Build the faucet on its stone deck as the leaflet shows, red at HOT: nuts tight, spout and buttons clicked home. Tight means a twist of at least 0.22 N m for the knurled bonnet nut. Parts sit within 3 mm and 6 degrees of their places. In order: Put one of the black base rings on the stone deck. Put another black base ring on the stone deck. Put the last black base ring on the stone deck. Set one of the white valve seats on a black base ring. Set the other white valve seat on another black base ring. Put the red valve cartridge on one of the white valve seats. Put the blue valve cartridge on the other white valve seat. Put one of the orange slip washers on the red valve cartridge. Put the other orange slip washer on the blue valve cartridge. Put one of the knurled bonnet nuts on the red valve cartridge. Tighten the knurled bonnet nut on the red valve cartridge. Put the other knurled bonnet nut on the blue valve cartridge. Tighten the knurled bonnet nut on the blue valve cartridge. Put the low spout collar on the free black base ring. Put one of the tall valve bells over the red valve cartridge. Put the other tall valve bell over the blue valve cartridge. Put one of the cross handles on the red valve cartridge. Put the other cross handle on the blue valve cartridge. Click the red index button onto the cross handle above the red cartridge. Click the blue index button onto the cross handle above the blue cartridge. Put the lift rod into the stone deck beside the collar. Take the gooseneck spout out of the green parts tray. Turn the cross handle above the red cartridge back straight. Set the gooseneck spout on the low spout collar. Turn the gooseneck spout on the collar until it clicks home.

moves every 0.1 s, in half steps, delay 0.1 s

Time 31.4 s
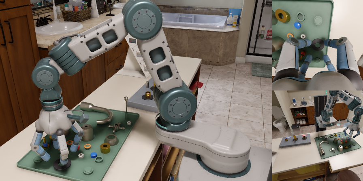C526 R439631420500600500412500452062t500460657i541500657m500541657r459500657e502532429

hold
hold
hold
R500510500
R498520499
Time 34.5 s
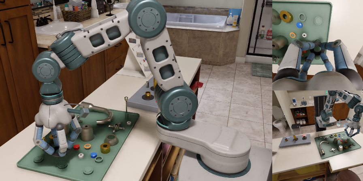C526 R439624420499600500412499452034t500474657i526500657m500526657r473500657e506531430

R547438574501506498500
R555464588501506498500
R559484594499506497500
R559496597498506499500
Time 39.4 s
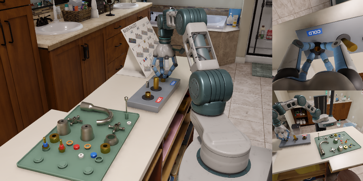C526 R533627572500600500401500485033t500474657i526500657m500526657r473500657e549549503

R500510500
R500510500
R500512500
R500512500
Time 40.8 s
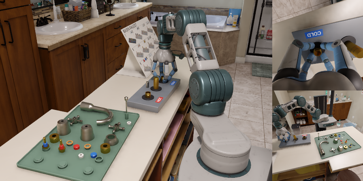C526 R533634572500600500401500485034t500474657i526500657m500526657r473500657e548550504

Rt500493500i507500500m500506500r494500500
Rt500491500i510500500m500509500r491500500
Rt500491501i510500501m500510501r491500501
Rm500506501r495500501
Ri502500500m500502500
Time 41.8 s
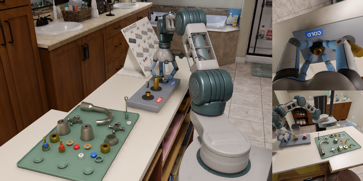C526 R533632572500600500401500485052t500464658i535500657m500535657r464500658e548550504

R500462500
R500470500
R500482500
R498492499
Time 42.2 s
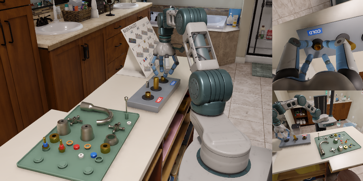C526 R533625572500600500401500485052t500464658i535500657m500535657r464500658e548549502

hold
hold
R500500500
Rt500497501i505500502m500503501r495500501
Rt500484504i522500505m500517504r481500504
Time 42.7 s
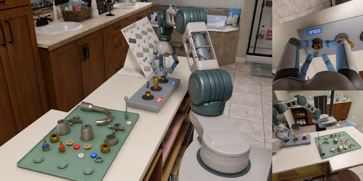C526 R532624572500600500401500485052t500464658i535500657m500535657r464500658e548549502

Rt500467505i559500499m500535505r446500501
Rt500455501i573500487m500550501r430500490
Rt500459496i561500482m500540497r430500477
Rt500473495m500529495
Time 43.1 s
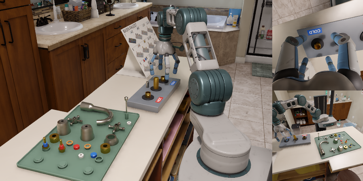C526 R533624572500600500401500485112t500433663i582500660m500565663r421500662e548549502

Ri516500490m500514496
Ri511500491r491500493
Ri509500493
R497492496t500512500m500489500
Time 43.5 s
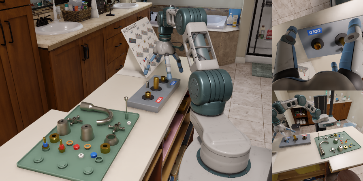C526 R533624572500600500401500485160t500407658i618500643m500592658r377500640e548549502

R493480487m500489500e504490488
R481470467t500510499m500489499e501474473
R469468443500498500500t500509499m500491499e496458452
R454474421500494500500t500511499m500490499e490450438
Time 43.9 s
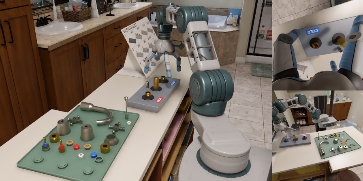C526 R531620569500600500401500485145t500418658i624500638m500582658r376500638e549546499

R444484409500494500500t500512500m500489500e487452430
R442490404498494499500t500512500m500488500e487458430
R443492402498494499500t500513500m500488500
R442494401498492499500t500512500m500488500
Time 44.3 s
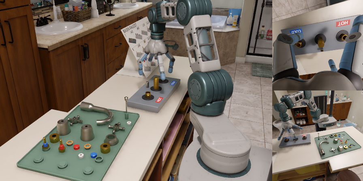C526 R520616551500600501402500481120t500431657i624500638m500571658r376500638e547535485

R442494401498492499500t500512500m500488500
R442494401498492499500t500512500m500488500
R442494401497492501500t500512500m500488500
R442494401497492501500t500512500m500488500
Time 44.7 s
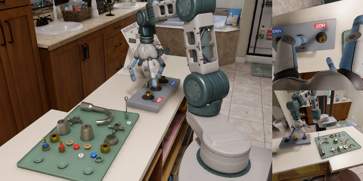C526 R508615529500600501403501475091t500447657i624500638m500557658r376500638e545530470

R442492401498492499500t500512500m500488500
R442494401498492499500t500512500m500488500
R442494404498492499500t500512500m500488500
R442494404497492501500t500512500m500487500
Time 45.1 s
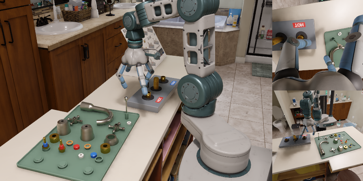C526 R496614508500600501405501470063t500461658i624500638m500543658r376500638e544527458

R441494403497492501500t500512500m500487500
R442494401500492500500t500512500m500487500
R443494402500492500500t500505500m500487500
R443494402498492499500t500505500m500494500e484500483
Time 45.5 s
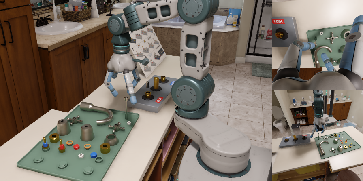C526 R483613487500600501406501465033t500476658i624500638m500529658r376500638e543527450

R442494404497492501500m500494500
R442494404497492501500t500504499i499500501m500496498
R442494401498492499500t500501500i499500500m500499500
R442494401500492500500i499500500m500499500
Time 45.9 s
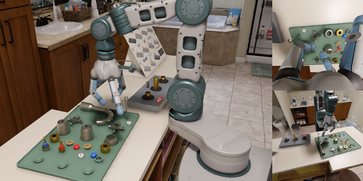C526 R471611466500600501409500460020t500481658i624500638m500520658r376500638e538527446

R441496403499494502500i500500499
R444504405499494502500
R445520407498494499500i500500501
R452544420498494499500i501500500
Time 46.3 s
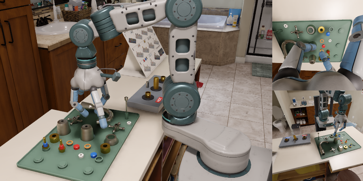C526 R459611444500600501411501455019t500481658i623500638m500519658r376500638e529527440

R465568443499494502500
R483576468
R495570488
R499556497
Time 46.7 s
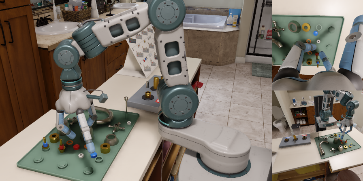C526 R452624431501600501412501452019t500481658i624500638m500519658r376500638e516528436

R501538503
R501520503
hold
hold
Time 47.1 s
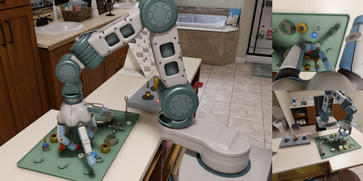C526 R451632431500600500412501452019t500481658i624500638m500519658r376500638e512529435

hold
hold
hold
R502510501
R502522501
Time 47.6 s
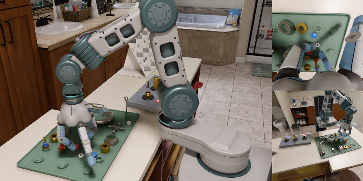C526 R451633431500600500412500452019t500481658i624500638m500519658r376500638e512529435

R500530500
R500532500
R500526500
R500518500
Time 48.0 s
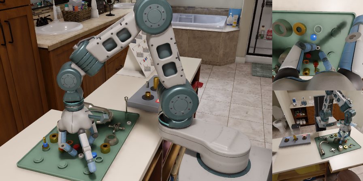C526 R452639431500600500412500452019t500481658i624500638m500519658r376500638e509530435

R500508500
hold
hold
Rt500505500m500495500
hold
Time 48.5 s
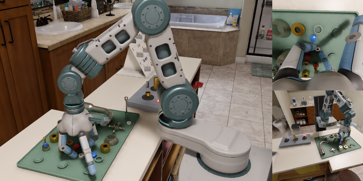C526 R451641431500600500412500452019t500481658i624500638m500519658r376500638e508531435

Rt500506500m500495500
Rt500506500m500494500
Rt500501499m500498499
Rt500504497i499500501m500493496r501500501
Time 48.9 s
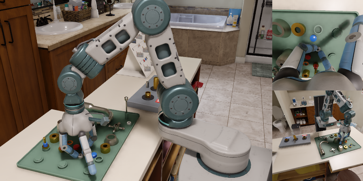C526 R452640431500600500412500452009t500487658i624500638m500515658r376500638e508531435

Rt500504497i496500503m500492495r503500503
Rt500505498i495500504m500492496r505500504
Rt500504498i495500505m500494497r505500504
Rt500504499i493500505m500495498r505500504
Rt500503499i493500505m500494497r507500505
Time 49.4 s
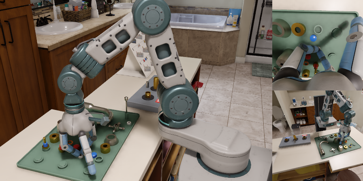C526 R451640431500600500412500452000t500491655i620500642m500509655r380500642e508531435

R502500501t500504498i493500505m500492496r507500505
R501486503t500504497i493500505m500491495r507500505
R504466509t500505497i493500505m500490495r507500505
R515446526t500506496i493500505m500489494r507500505
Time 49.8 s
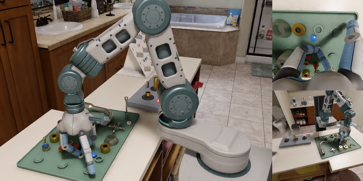C526 R452639431500600500412500452000t500491656i612500648m500509655r387500647e509530435

R529438547500502500500i493500504r507500504
R543442568i494500504r507500504
R552450582498504499500
R558458587i496500502r506500503
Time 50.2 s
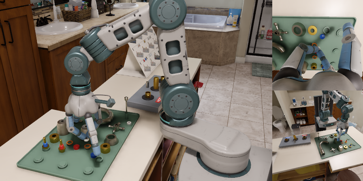C526 R457627440500600500412500453000t500491655i604500653m500509655r396500652e521528439

R559464590501504498500i499500500
R558466592501504498500
R558466592501504498500i499500500r503500501
R560466593500504500500i497500501
